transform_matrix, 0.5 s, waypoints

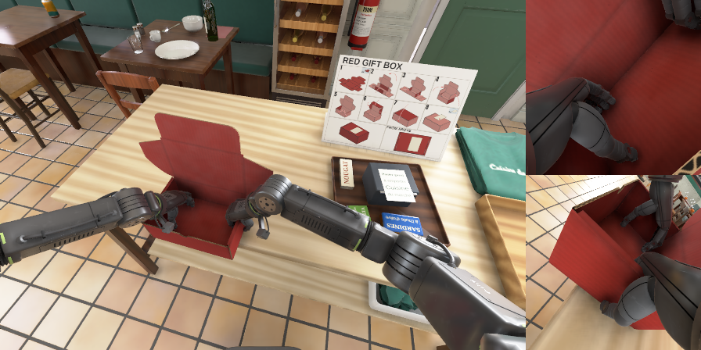R 448 62 797, 0 -5 -100, 27 96 -5, 6, tips 13 27 102, 18 45 105, 4 45 105, -10 46 102, -23 45 92. L 493 233 794, 2 0 -100, -91 41 -2, 67, tips 12 1 105, 17 -78 105, 3 -78 105, -10 -79 102, -23 -80 90. Base. Head 0 50. Camera 122 1 1418, 64 0 -77, 0 -100 0
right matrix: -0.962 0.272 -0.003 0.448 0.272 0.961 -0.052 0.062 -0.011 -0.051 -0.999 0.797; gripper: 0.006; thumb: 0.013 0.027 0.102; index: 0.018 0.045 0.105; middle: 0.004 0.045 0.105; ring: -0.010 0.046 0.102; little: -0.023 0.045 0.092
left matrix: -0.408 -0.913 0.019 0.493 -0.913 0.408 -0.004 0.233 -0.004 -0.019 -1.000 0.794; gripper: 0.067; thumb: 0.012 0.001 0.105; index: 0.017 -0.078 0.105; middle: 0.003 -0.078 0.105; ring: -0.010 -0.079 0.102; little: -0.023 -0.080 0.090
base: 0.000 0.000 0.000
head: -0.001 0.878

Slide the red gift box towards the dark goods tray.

right matrix: -0.961 0.277 -0.014 0.447 0.277 0.959 -0.055 0.057 -0.002 -0.057 -0.998 0.781; gripper: 0.000; thumb: 0.013 0.028 0.102; index: 0.017 0.040 0.103; middle: 0.004 0.042 0.103; ring: -0.010 0.044 0.102; little: -0.022 0.044 0.092
left matrix: -0.398 -0.917 0.035 0.494 -0.917 0.398 -0.011 0.235 -0.004 -0.036 -0.999 0.778; gripper: 0.052; thumb: 0.018 -0.022 0.105; index: 0.017 -0.078 0.106; middle: 0.001 -0.078 0.105; little: -0.023 -0.079 0.090
